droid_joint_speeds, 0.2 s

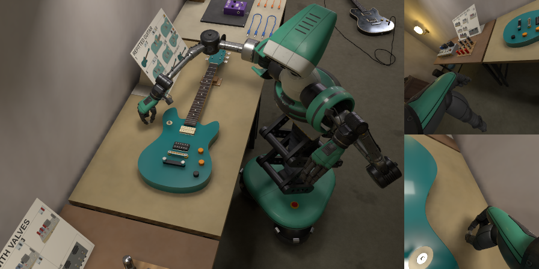R joints 109 57 -99 84 70 -54 38, 678 -327 29, -1 -2 -100, 100 -6 0, 0, tips 15 36 124, 16 58 126, 6 44 66, -10 40 59, -21 41 53. L joints 0 70 73 128 92 -113 20, 337 415 258, 0 0 -100, -100 0 0, 96, tips 15 12 123, 21 -106 124, 4 -106 125, -13 -107 122, -28 -104 102. Torso joints 143. Base. Camera 1082 996 1400, -31 -60 -74, -87 49 -3

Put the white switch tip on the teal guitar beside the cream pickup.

[0.37, -0.01, 0.05, -0.02, 0.26, -0.35, -0.19, 1.00, 0.000, 0.000, 0.000, 0.000, 0.000, 0.000, 0.000, 0.006, -0.007, 0.000, 0.000, 0.000, -0.001, 0.005, -0.003, 0.00, 0.01, 0.00, -0.01, 0.00, 0.00, 0.00, 0.00, 0.000, 0.000, 0.000, 0.000, 0.000, 0.000, 0.000, 0.000, 0.000, 0.000, 0.000, 0.000, 0.000, 0.000, 0.000, -0.002, 0.000, 0.000, 0.00]
